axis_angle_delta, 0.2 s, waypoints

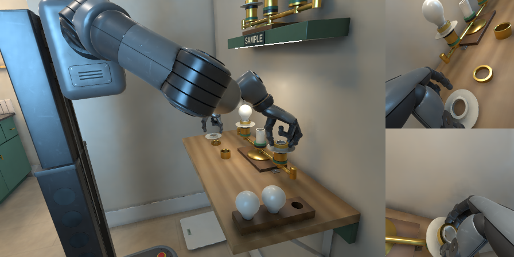R 578 -230 125, 0 0 -100, 87 -50 -1, 37, tips 12 19 123, 26 71 125, 6 74 125, -13 40 59. L 523 219 38, 1 0 -100, -80 60 -1, 47, tips 17 -3 123, 27 -90 124, 6 -44 74, -13 -40 66. Base. Camera 123 -769 421, 27 91 -33, 95 -31 -9

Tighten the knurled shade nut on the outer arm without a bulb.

right position: -0.2 -0.2 0.7; rotation: -0.39 0.16 -0.91 0.6; gripper: 2.4; thumb: 0.2 0.6 -0.1; index: -0.1 -0.3 -0.1; middle: 0.0 -0.3 -0.1; ring: 0.0 0.0 0.0
left position: -0.1 0.0 0.0; thumb: 0.0 0.0 0.0; index: -0.1 0.1 -0.1; middle: 0.0 0.0 0.0; ring: 0.0 0.0 0.0
base: 0.0 0.0 0.0
